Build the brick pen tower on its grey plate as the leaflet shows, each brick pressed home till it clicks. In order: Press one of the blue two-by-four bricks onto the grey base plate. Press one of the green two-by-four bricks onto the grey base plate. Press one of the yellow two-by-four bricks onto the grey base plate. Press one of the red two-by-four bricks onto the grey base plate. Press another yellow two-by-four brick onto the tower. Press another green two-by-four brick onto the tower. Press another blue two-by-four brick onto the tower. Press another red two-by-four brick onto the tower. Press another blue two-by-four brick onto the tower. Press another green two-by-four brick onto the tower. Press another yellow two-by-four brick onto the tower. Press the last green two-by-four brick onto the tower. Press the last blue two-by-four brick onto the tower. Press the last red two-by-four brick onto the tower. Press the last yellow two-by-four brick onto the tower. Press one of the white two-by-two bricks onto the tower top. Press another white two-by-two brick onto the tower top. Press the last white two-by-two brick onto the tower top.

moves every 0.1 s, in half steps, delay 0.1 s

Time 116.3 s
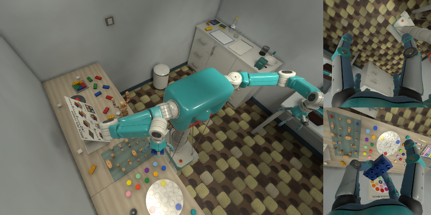C558 R511704313504599486507486401025t500483622i576500621m500521622r422500621e449691335 L709702364500600500414500448126t500573623i573500623m500427623r427500623e715680429

B476500502
B469500503
B463500504
B457500504
B451500504
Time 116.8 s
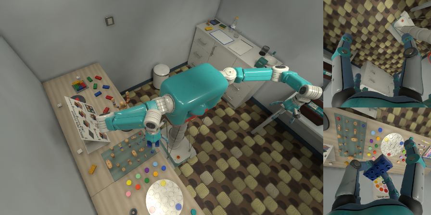C558 R504704324504599486507486401025t500483622i576500621m500521622r422500621e442691346 L702702377500600500415500448126t500573623i573500623m500427623r427500623e708680442

B445500505
B441500505
B437500505
B434500505
B431500506
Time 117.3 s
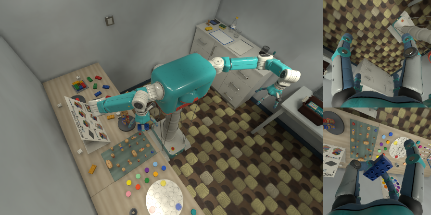C558 R488704350505599486509486401025t500483622i576500621m500521622r422500621e426691371 L686701405500600500415500447126t500573623i573500623m500427623r427500623e691679469

B429500506
B428500506
B429500506
B429500507
B431500507
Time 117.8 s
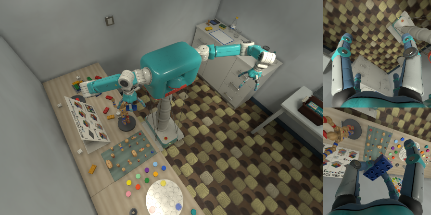C558 R469704381505599486510486402025t500483622i576500621m500521622r422500621e406691401 L665701439500600500416500446126t500573623i573500623m500427623r427500623e670680503

B433500507
B436500508
B439500508
B444500508
B449500508
